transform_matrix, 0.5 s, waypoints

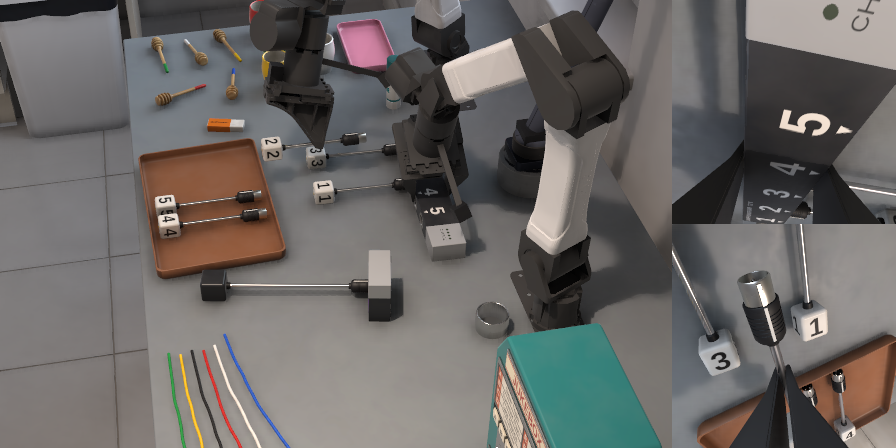R 322 -66 77, 23 30 -92, 0 95 31, 5. L 168 27 19, -3 -42 -91, 100 -5 -1, 50. Camera 532 1309 1115, -13 -74 -66, -98 18 -2
right matrix: -0.973 0.000 0.232 0.322 0.072 0.951 0.301 -0.066 -0.221 0.309 -0.925 0.077; gripper: 0.005
left matrix: 0.045 0.999 -0.032 0.168 0.905 -0.054 -0.422 0.027 -0.423 -0.010 -0.906 0.019; gripper: 0.050

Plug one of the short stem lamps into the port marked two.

right matrix: -0.974 0.029 0.225 0.273 0.095 0.953 0.287 -0.063 -0.206 0.301 -0.931 0.033; gripper: 0.000
left matrix: 0.044 0.999 -0.031 0.167 0.909 -0.053 -0.413 0.027 -0.414 -0.010 -0.910 0.019; gripper: 0.040
